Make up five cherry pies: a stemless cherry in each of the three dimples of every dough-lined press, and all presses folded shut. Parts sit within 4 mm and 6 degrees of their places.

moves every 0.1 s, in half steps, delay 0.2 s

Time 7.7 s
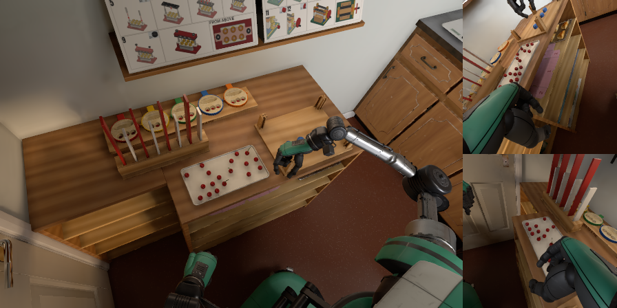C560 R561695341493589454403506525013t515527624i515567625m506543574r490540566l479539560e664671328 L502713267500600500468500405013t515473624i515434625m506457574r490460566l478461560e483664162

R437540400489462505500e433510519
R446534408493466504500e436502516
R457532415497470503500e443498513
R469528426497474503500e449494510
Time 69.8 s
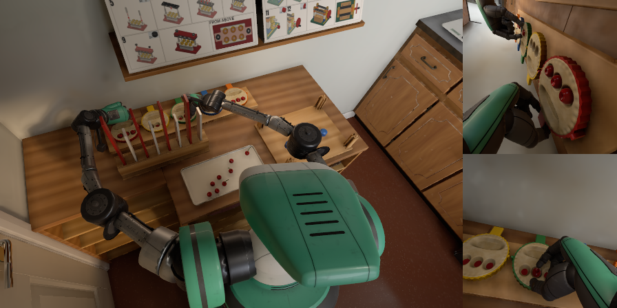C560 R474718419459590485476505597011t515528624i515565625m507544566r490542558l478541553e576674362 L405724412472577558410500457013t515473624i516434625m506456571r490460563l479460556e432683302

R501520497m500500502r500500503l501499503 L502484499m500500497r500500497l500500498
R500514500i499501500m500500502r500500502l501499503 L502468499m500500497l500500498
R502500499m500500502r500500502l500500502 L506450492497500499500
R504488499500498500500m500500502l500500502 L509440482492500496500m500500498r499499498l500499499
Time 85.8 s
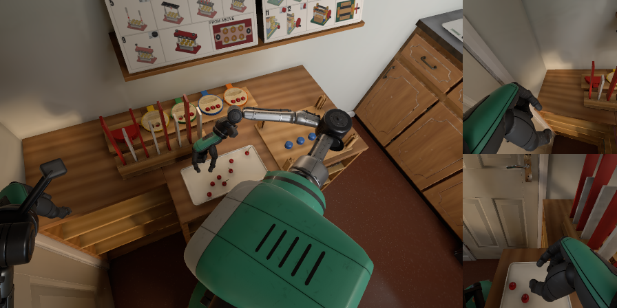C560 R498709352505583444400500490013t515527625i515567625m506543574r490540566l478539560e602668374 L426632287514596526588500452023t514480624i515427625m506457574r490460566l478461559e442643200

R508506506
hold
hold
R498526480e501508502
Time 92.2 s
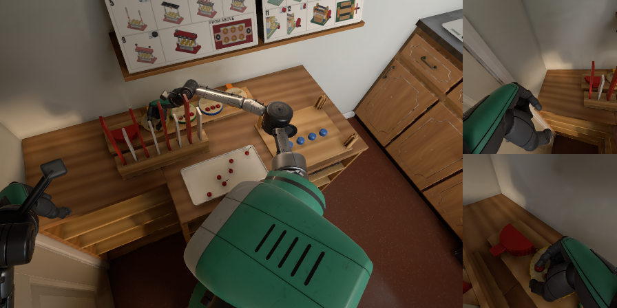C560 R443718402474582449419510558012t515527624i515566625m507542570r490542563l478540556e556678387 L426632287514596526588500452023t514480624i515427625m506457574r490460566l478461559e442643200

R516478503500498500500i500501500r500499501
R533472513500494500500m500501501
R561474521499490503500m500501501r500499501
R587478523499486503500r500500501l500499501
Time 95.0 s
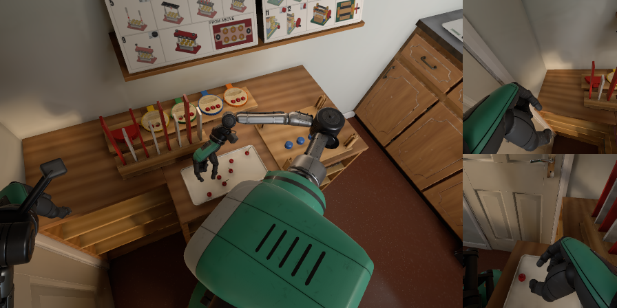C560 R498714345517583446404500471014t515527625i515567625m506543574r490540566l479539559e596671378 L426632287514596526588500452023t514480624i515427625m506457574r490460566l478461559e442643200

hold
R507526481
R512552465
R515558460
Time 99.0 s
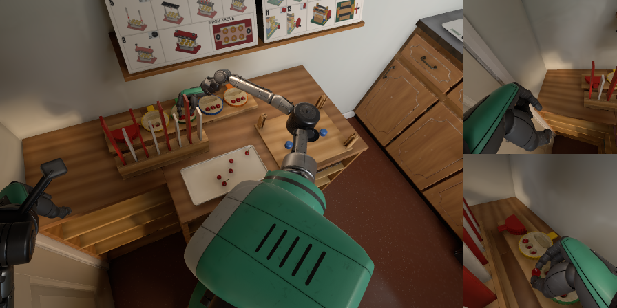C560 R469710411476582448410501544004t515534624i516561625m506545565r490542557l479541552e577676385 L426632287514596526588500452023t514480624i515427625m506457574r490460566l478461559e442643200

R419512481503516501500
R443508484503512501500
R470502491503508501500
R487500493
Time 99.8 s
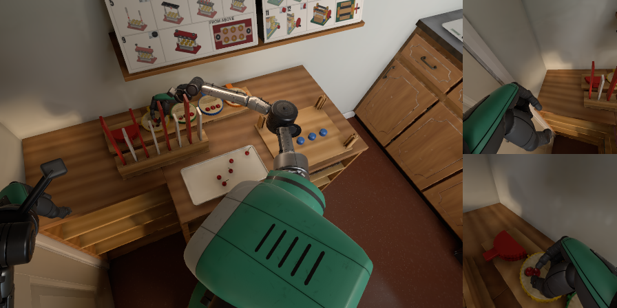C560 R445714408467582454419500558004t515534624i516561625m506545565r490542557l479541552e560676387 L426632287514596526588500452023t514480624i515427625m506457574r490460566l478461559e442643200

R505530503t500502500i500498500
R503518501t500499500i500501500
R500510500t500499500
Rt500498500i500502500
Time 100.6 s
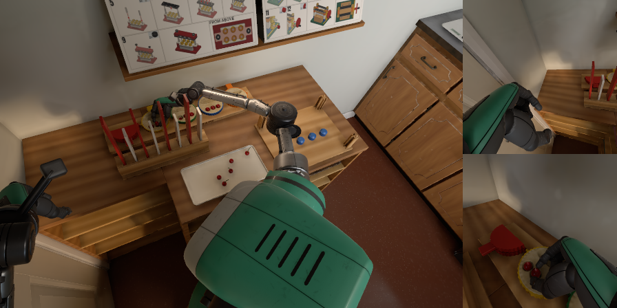C560 R445720408467582454419500558008t515532624i516564626m506545565r490542557l479541552e561678387 L426632287514596526588500452023t514480624i515427625m506457574r490460566l478461559e442643200

R519484486490500487500t500498500m500500502r500500503l500499503
R508508491496500493500m500497505r500499504
R499518498m500498505r500499503
R500512500m500500503r500500502l500500502
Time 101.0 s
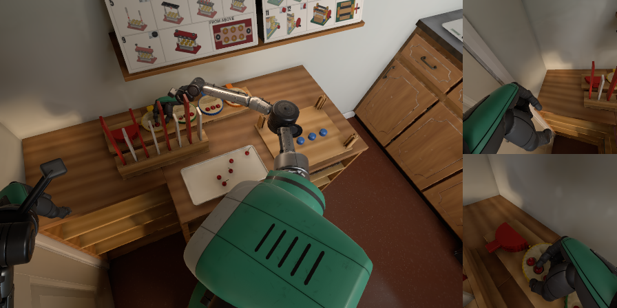C560 R449716405473582449419509558013t515528624i516566626m506545565r490542558l479541553e561676387 L426632287514596526588500452023t514480624i515427625m506457574r490460566l478461559e442643200

R500502500i499501500m500500502r500500502
R504492499i499502500m500500502l500500502
R513480502500498500500m500500502r500500502
R530470508501494502500i499501500m500500502r500500502l500500502
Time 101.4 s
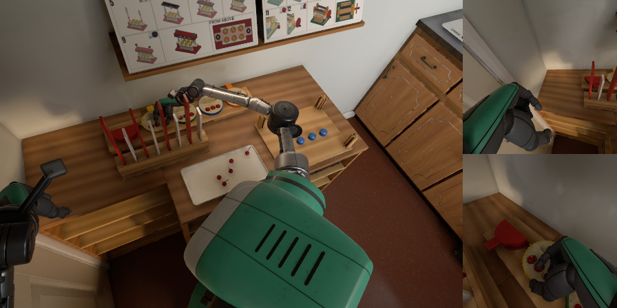C560 R449718405474582449419510558012t515527624i516565625m506543570r490541562l478540556e561677387 L426632287514596526588500452023t514480624i515427625m506457574r490460566l478461559e442643200

R556470512501488502500m500500502r500500502
R580476515501484502500
R597480514499480503500m500501502r500499501l501499501
R600482511499478503500i500499500l501499501
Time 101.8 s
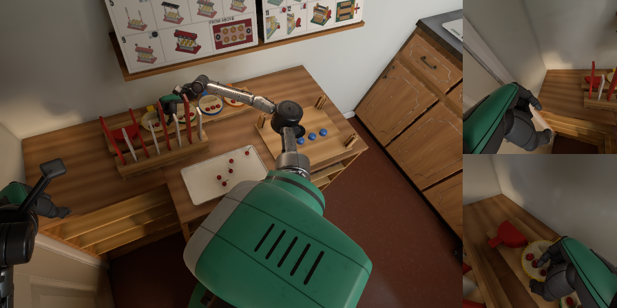C560 R455714406475582449417509555013t515527624i515567625m506542572r490541565l478540558e566676387 L426632287514596526588500452023t514480624i515427625m506457574r490460566l478461559e442643200

R600482506501476502500r500500501
R601484500501474502500
R598486492499472503500
R596490485499470503500
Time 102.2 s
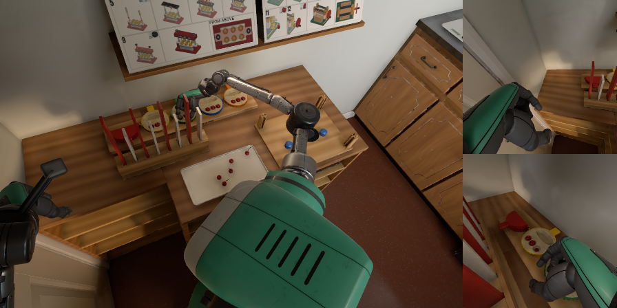C560 R475710408481582446410507542013t515527624i515567625m506543574r490540566l479539559e580674385 L426632287514596526588500452023t514480624i515427625m506457574r490460566l478461559e442643200

R592494473499470503500
R586496461501470502500
R578500446501468502500
R568504435499468503500e547498475
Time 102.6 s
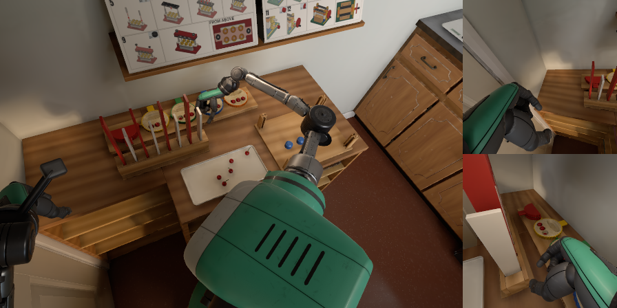C560 R495708405490582444403505524013t515527624i515567625m506543574r490540566l479539559e592672380 L426632287514596526588500452023t514480624i515427625m506457574r490460566l478461559e442643200

R551510423499468503500e540500475
R538512413499468504500
R523518405499470503500
R508518403499470503500
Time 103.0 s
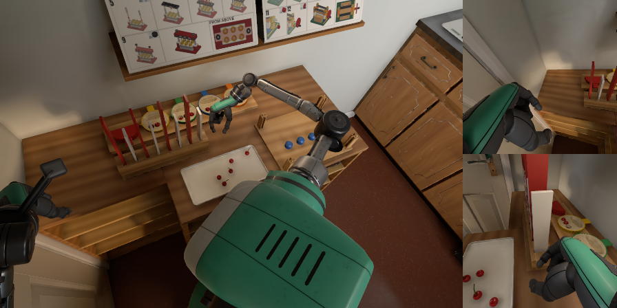C560 R509709392501582443400503503013t515527624i515567625m506543574r490540566l479539559e602671374 L426632287514596526588500452023t514480624i515427625m506457574r490460566l478461559e442643200

R492518406499472503500
R481516414499474503500
R477512434501480502500
R479510454500486500500
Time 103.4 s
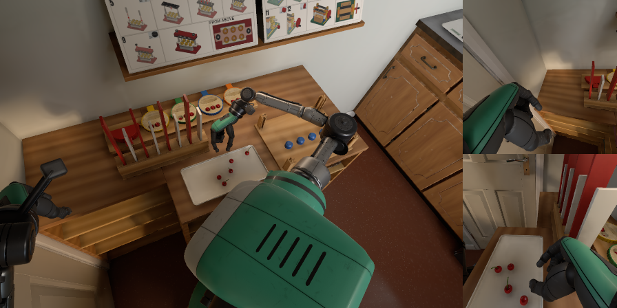C560 R511712373511583445402501482013t515527624i515567625m506543574r490540566l479539559e605670372 L426632287514596526588500452023t514480624i515427625m506457574r490460566l478461559e442643200

R487504477500492500500
hold
hold
hold
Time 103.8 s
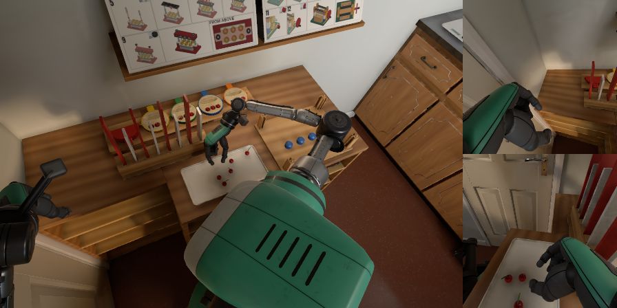C560 R507715363517583446404500471013t515527624i515567625m506543574r490540566l479539559e601670375 L426632287514596526588500452023t514480624i515427625m506457574r490460566l478461559e442643200

hold
R500500500
R499500498501496502500
R498500494503488503500
R496498489506478506500
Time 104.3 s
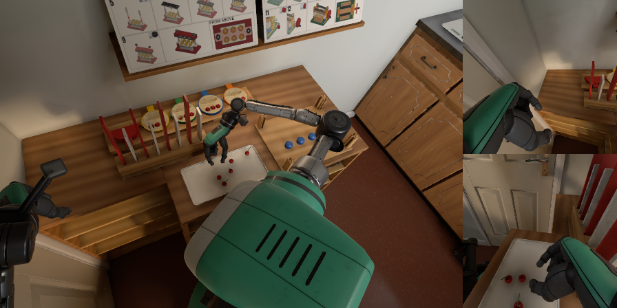C560 R507714363517583446405500470013t515527624i515567625m506543574r490540566l479539559e601670375 L426632287514596526588500452023t514480624i515427625m506457574r490460566l478461559e442643200

R496498487511470507500
R498498486511466507500
R498498486511464509500
R498498486511464509500
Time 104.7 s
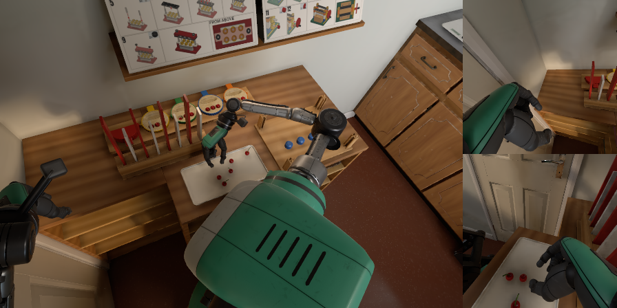C560 R507715361522586454411498455013t515527624i515567625m506543574r490540566l479539559e598671377 L426632287514596526588500452023t514480624i515427625m506457574r490460566l478461559e442643200

R498498486511464509500
R498498486511464509500
R498498486511464509500
R498498488511468507500
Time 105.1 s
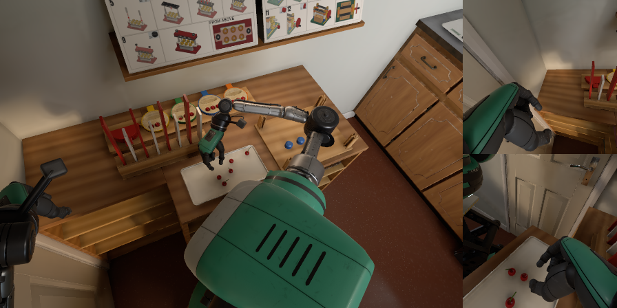C560 R506714359526590466423498436013t515527624i515567625m506543574r490540566l479539559e592672380 L426632287514596526588500452023t514480624i515427625m506457574r490460566l478461559e442643200

R498500488508472506500
R499500490506480505500
hold
hold
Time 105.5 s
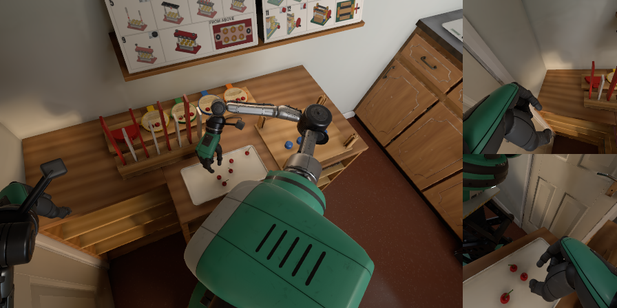C560 R506715357527594480442499419013t515527624i515567625m506543574r490540566l479539559e587673382 L426632287514596526588500452023t514480624i515427625m506457574r490460566l478461559e442643200

hold
R506524494
R513548490
R517558486
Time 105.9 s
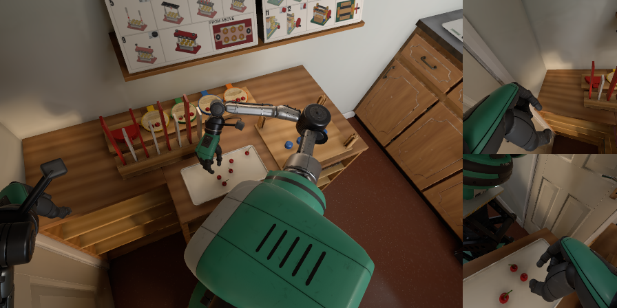C560 R506715356527594481443500418013t515527624i515567625m506543574r490540566l479539559e586673383 L426632287514596526588500452023t514480624i515427625m506457574r490460566l478461559e442643200

R515548489
R510532493
R505518496t500503500i500497500
R501508497t500505500i500495500
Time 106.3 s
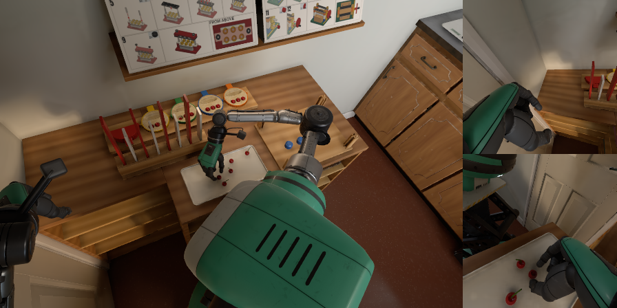C560 R509725354527594481443500418013t515527624i515567625m506543574r490540566l479539559e589673382 L426632287514596526588500452023t514480624i515427625m506457574r490460566l478461559e442643200

R502504499t500505500i500495500
Rt500505500i501495500
Rt501504499i501496499r500500499
Rt501507498i501493498m500500497r500500497l500500498
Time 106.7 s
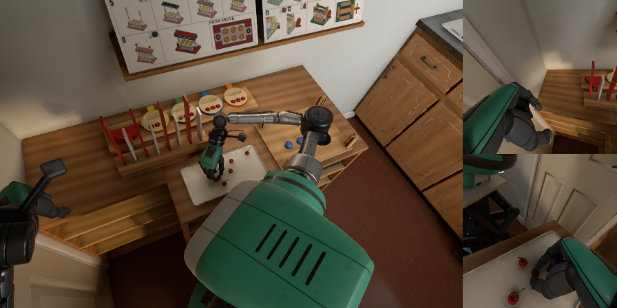C560 R509727353527594481443500418006t515531625i515562626m506543574r490540566l479539559e589673381 L426632287514596526588500452023t514480624i515427625m506457574r490460566l478461559e442643200

hold
R500498500t500507498i501492498m500500497r500500497l501500497
R500486500m500500497r500500497
R500470500m500500497l501500498
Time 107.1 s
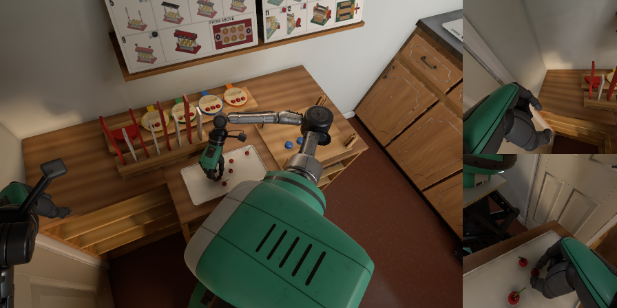C560 R509727353527594481443500418004t515533624i515561625m506544572r490540563l479539558e589673381 L426632287514596526588500452023t514480624i515427625m506457574r490460566l478461559e442643200

R504456505500502500500m500500497r500500497l500500498
R507448515500504500500
R513452536500512500500m500500497r499501498l500501498
R520460557500518500500
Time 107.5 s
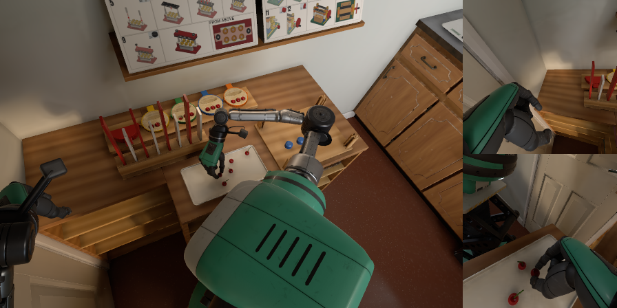C560 R510721354527594481443500418004t515533624i516560625m507544568r491540560l479539555e590673381 L426632287514596526588500452023t514480624i515427625m506457574r490460566l478461559e442643200

R524468578498524501500
R524472591498528501500m500501498r500501499l500501499e529500487
R518476597498530501500
R508478598500532500500
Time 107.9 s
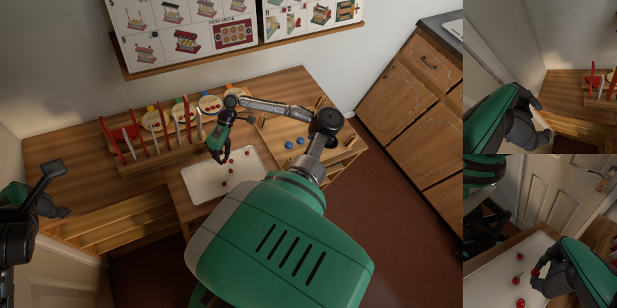C560 R514713367523594477432499427004t515533624i516560625m507544566r490541559l479540553e596671378 L426632287514596526588500452023t514480624i515427625m506457574r490460566l478461559e442643200

R496482595500532500500
R485488593500532500500
R471492589500534500500
R459496582499534498500
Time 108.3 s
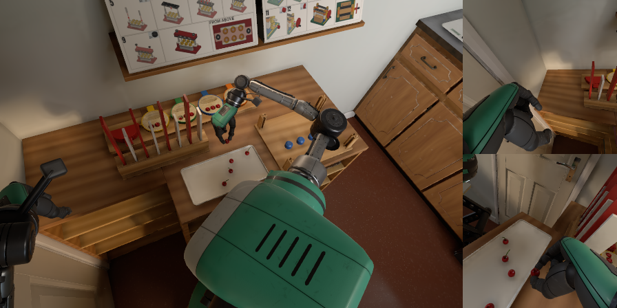C560 R515709386517594471417497444005t515533624i516560625m507545564r490542558l478541553e598671377 L426632287514596526588500452023t514480624i515427625m506457574r490460566l478461559e442643200

R447498573499534498500
R436502564500534500500
R425504555502534499500
R416506545502534499500
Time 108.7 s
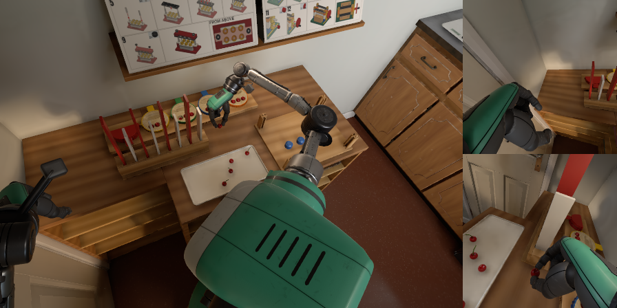C560 R506708403510594466406497466005t515533624i516560625m507545564r490542558l478541553e591672381 L426632287514596526588500452023t514480624i515427625m506457574r490460566l478461559e442643200

R410506534501534497500
R406508527499534498500
R400510516502534499500e442500514
R398512509502532499500
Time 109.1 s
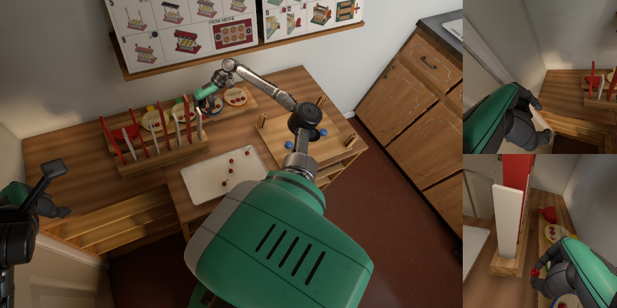C560 R489709412503593464401499489005t515533624i516560625m507545564r490542558l478541553e579674385 L426632287514596526588500452023t514480624i515427625m506457574r490460566l478461559e442643200

R398512501502532499500
R398516494502532499500
R402516487504530499500
R410514480506528500500
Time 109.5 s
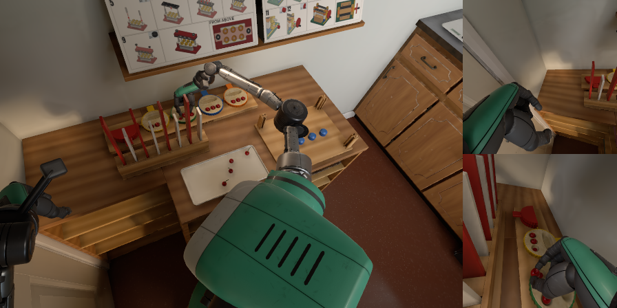C560 R469711414496593464401500512005t515533624i516560625m507545564r490542558l478541553e567674387 L426632287514596526588500452023t514480624i515427625m506457574r490460566l478461559e442643200

R428510478504524501500
R449506478504516501500
R473502487503508501500
R489500493
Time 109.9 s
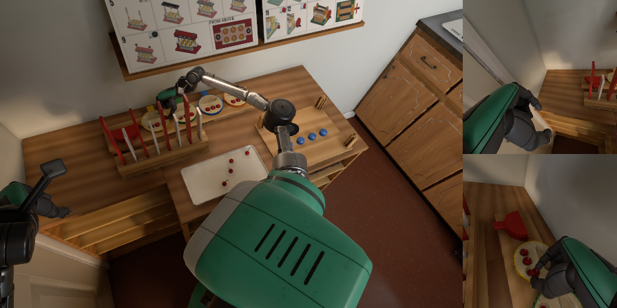C560 R452714411490594467404501529005t515533624i516560625m507545564r490542558l478541553e558675387 L426632287514596526588500452023t514480624i515427625m506457574r490460566l478461559e442643200

hold
hold
R501514502
R501526502t501506499i501495499
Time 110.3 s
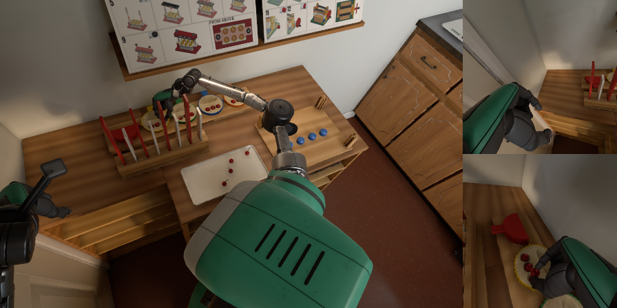C560 R450714410489594468405500531005t515533624i516560625m507545564r490542558l478541553e556675387 L426632287514596526588500452023t514480624i515427625m506457574r490460566l478461559e442643200

R501528502t500502500i500498500
R500518500t500499500i500501500
R500508500t500498500
Ri500502499
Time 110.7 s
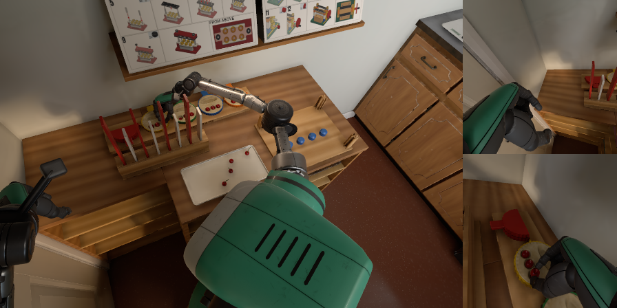C560 R450719411489594468405500531006t515532625i516561626m507545564r490542558l478541553e556676387 L426632287514596526588500452023t514480624i515427625m506457574r490460566l478461559e442643200

R500500500t500498500i499502500
R504498499499502498500t500496500i499505500m500500502r500500501l500500501
R517484493496502489500t500497500m500499505r500499504
R528470489494500481500m500500504r500499504l501497503
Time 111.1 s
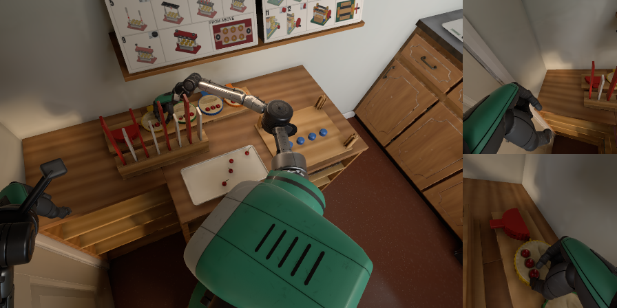C560 R450719411489594468405500531010t515530625i515564626m507545564r490542558l478541553e556676387 L426632287514596526588500452023t514480624i515427625m506457574r490460566l478461559e442643200

R522482491495500485500m500499506r500500504l501498504e498482501
R509508495m500499505r500501503
R502520499r500500502l500500502
R500514500m499500502r500500502l500500502
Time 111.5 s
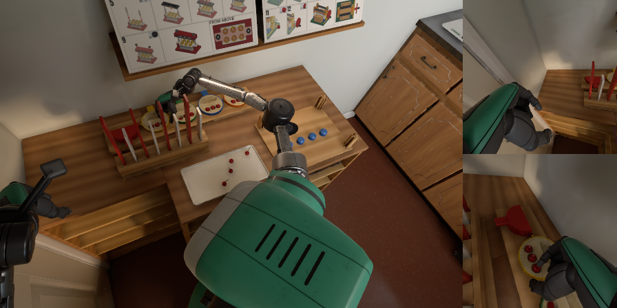C560 R454716409498594465406510532013t515527625i515567626m507544571r490541563l479539556e556674387 L426632287514596526588500452023t514480624i515427625m506457574r490460566l478461559e442643200

R500500500
R503490501r500499501l500500502
R511478509498496501500r500499501
R528470514496492501500
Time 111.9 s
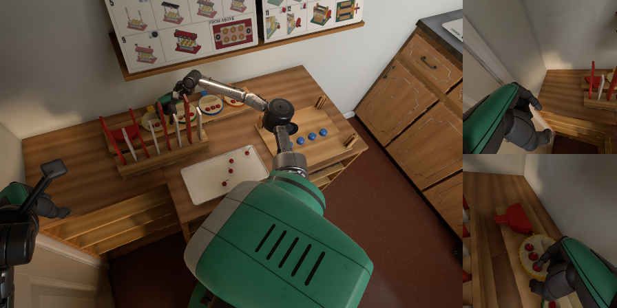C560 R454718409498594465406510532013t515527625i515567625m506543574r490541565l479539559e556674387 L426632287514596526588500452023t514480624i515427625m506457574r490460566l478461559e442643200

R553472517494486502500
R577476512490484503500
R595480504490480503500
R601478496490478503500
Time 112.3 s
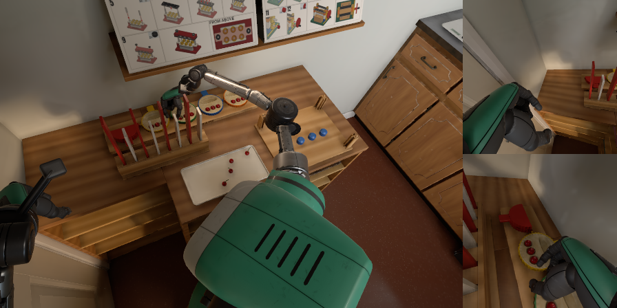C560 R462713411499593463404510525013t515527625i515567626m506543574r490540566l479539560e559673387 L426632287514596526588500452023t514480624i515427625m506457574r490460566l478461559e442643200

R602480491490476503500
R598482486489474504500
R596488478489472504500
R594494471488472502500
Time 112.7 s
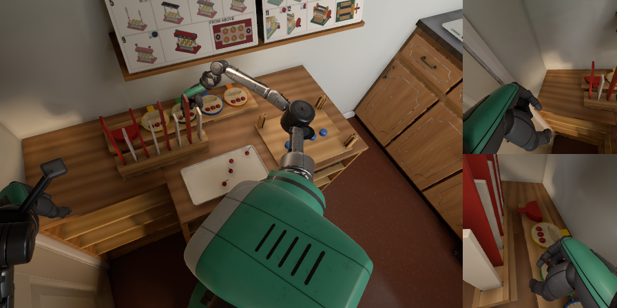C560 R480709410502591458401508512013t515527625i515567626m506543574r490540566l479539560e573673386 L426632287514596526588500452023t514480624i515427625m506457574r490460566l478461559e442643200

R590500459488472502500
R585506450489470504500
R575514439489470504500
R565520432488470502500
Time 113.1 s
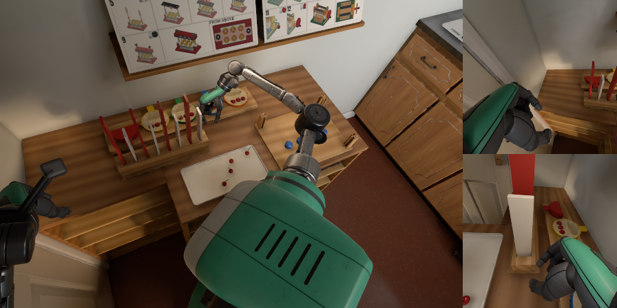C560 R501708403510587452401505490013t515527625i515567626m506543574r490540566l479539560e586673383 L426632287514596526588500452023t514480624i515427625m506457574r490460566l478461559e442643200

R555524426490472501500
R544524427490474503500
R533522437492480502500e526502488
R521516454494484500500
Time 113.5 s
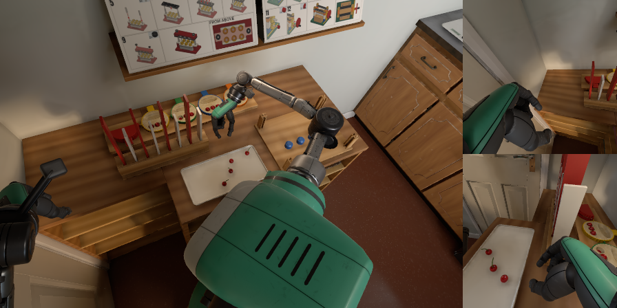C560 R514712389518584449405502470013t515527625i515567626m506543574r490540566l479539560e596671378 L426632287514596526588500452023t514480624i515427625m506457574r490460566l478461559e442643200

R509508476
R503504491
hold
R500500500
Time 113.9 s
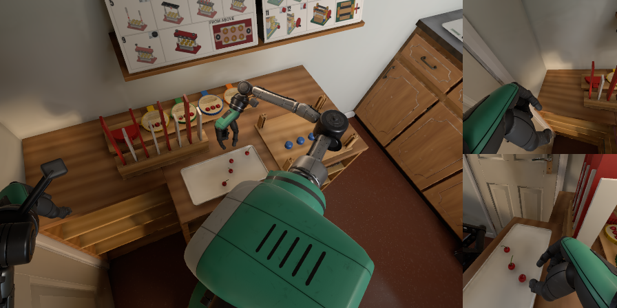C560 R518714381522583448408500461013t515527625i515567626m506543574r490540566l479539560e600671376 L426632287514596526588500452023t514480624i515427625m506457574r490460566l478461559e442643200

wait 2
R507528483
R515554466
R517560461
R513548469
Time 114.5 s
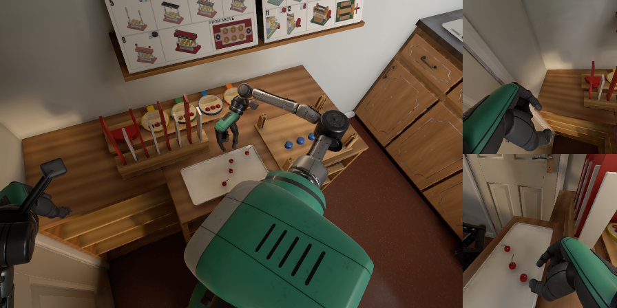C560 R519718379522582448408500461013t515527625i515567626m506543574r490540566l479539560e600671375 L426632287514596526588500452023t514480624i515427625m506457574r490460566l478461559e442643200

R508532479
R505518488t500504500i500497500
R502508493t500506500i500494500
R503504497
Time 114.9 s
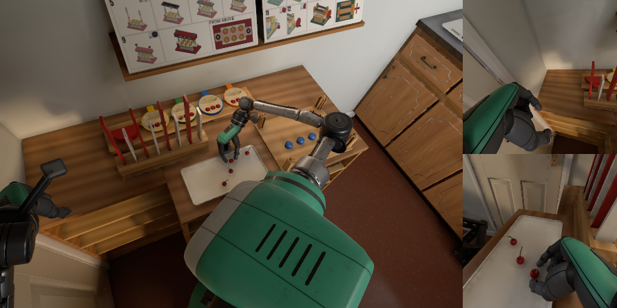C560 R521727373522582448408500461013t515527625i515567626m506543574r490540566l479539560e603671373 L426632287514596526588500452023t514480624i515427625m506457574r490460566l478461559e442643200

Rt500501500i500498500
Rt500505498i501494498m500500499r500500499l500500499
Rt500507498i501492498m500500497r500500497l501500497
Rt500506498i501494498
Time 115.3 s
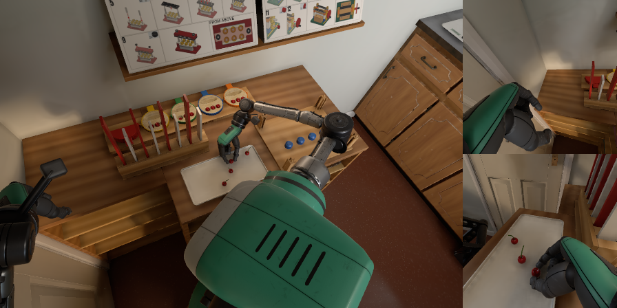C560 R521728373522583448408500461006t515532625i515563626m506543574r490540566l479539560e604671373 L426632287514596526588500452023t514480624i515427625m506457574r490460566l478461559e442643200

R500498500t500504499i500496499m500500497r500500497l501500497
R500486500m500500497r500500497
R498472501r500501498l500501498
R497456505501502502500
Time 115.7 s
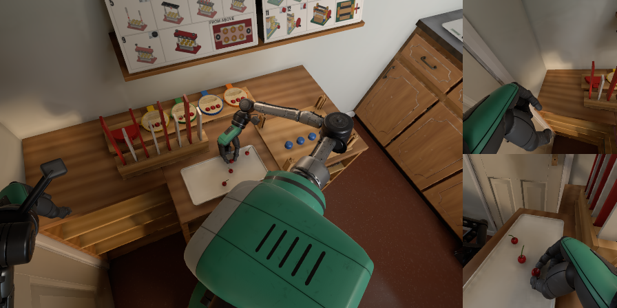C560 R521728373522582448408500461005t515532624i515562625m506543570r490540562l479539556e604671373 L426632287514596526588500452023t514480624i515427625m506457574r490460566l478461559e442643200

R493448513500504500500
R484450530500510500500
R476460549498516501500
R465466568498522501500
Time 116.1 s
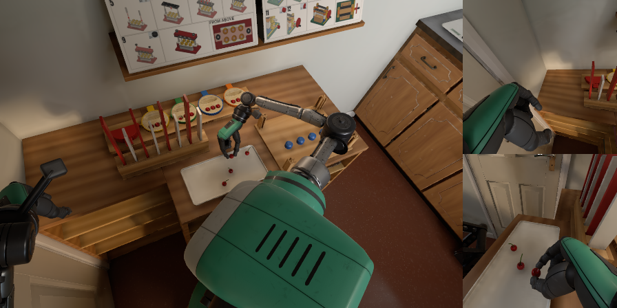C560 R520719374521583448407500463005t515532624i515562625m506543568r490541561l479540555e605670372 L426632287514596526588500452023t514480624i515427625m506457574r490460566l478461559e442643200

R459470576500526500500
R452472576500530500500
R452474574500532500500
R448480569500532500500t501506499i501495499r499501499
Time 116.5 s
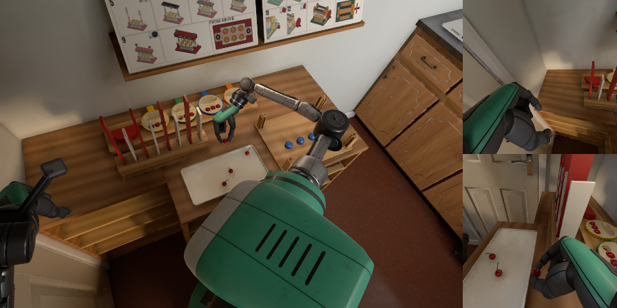C560 R513712388512582445402500479005t515532624i515562625m506543568r490541561l479540555e600671376 L426632287514596526588500452023t514480624i515427625m506457574r490460566l478461559e442643200

R442486564502532499500m500501498
R436494558502532499500t501507498i501493498r500501498l500501499
R432500551503534501500t501508498i501492498m500501498r500501498l500501498
R428506545501534502500m500500498r500501498
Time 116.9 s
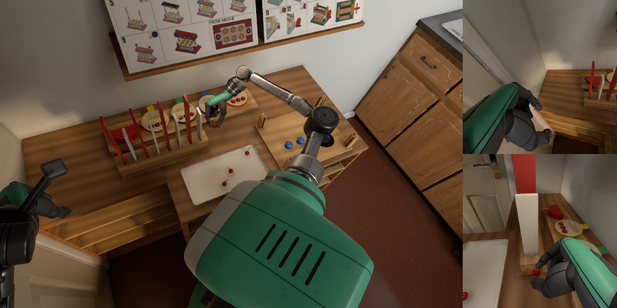C560 R501708402499582443400500501005t515533624i516562626m506544567r490541560l479540555e592672380 L426632287514596526588500452023t514480624i515427625m506457574r490460566l478461559e442643200

R426512540500534500500
R423516535502534499500l500500499
R423518530502534499500
R427520527502532499500
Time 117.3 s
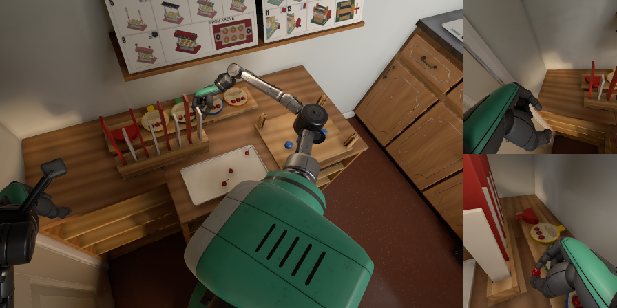C560 R486709412486582444403500524005t515533624i516561626m506544565r490542558l478541553e584674383 L426632287514596526588500452023t514480624i515427625m506457574r490460566l478461559e442643200

R432520523502530499500e465498509
R445518517503524501500
R460510512503518501500
R478508505502510499500
